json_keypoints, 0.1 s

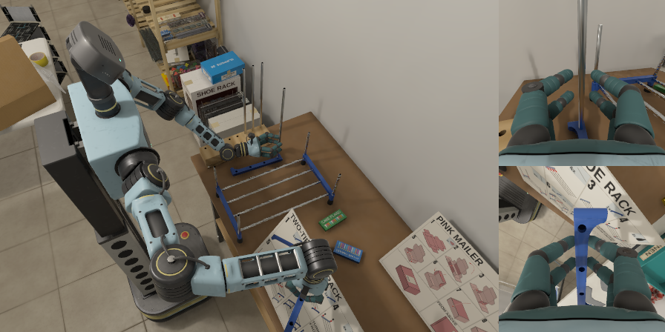R 350 -613 329, 0 0 -100, 60 -80 0, 12, tips 18 -14 131, 19 14 131, -19 13 131, -19 -15 130. L 629 9 123, 96 -27 2, -27 -96 0, 24, tips 18 20 131, 19 -20 131, -19 -20 131, -19 20 131. Base. Camera 96 -802 1273, 26 53 -81, 89 -45 -1
{"right": {"points": [350.3, -613.3, 448.6, 340.7, -600.4, 328.6, 359.7, -625.5, 328.5], "thumb": [18.5, -14.1, 131.0], "index": [18.6, 13.7, 130.6], "middle": [-18.6, 13.2, 130.5], "ring": [-18.6, -14.5, 130.0]}, "left": {"points": [513.2, 41.4, 120.9, 622.9, -11.8, 123.5, 634.6, 30.3, 123.3], "thumb": [18.1, 19.9, 131.1], "index": [18.6, -20.0, 131.4], "middle": [-18.6, -20.2, 130.7], "ring": [-18.6, 19.6, 131.3]}, "base": [0.0, 0.0, 0.000]}

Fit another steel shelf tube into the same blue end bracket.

{"right": {"points": [350.4, -613.0, 448.6, 344.1, -604.7, 328.7, 356.4, -620.9, 328.6], "thumb": [18.5, 4.1, 123.5], "index": [18.6, -17.1, 112.6], "middle": [-18.6, -16.7, 112.6], "ring": [-18.6, 13.3, 113.3]}, "left": {"points": [499.1, 45.5, 122.1, 609.2, -7.0, 124.5, 620.7, 35.7, 124.4], "thumb": [18.0, 20.4, 131.2], "index": [18.6, -20.1, 131.4], "middle": [-18.6, -20.5, 130.7], "ring": [-18.6, 19.4, 131.4]}, "base": [0.0, 0.1, 0.000]}
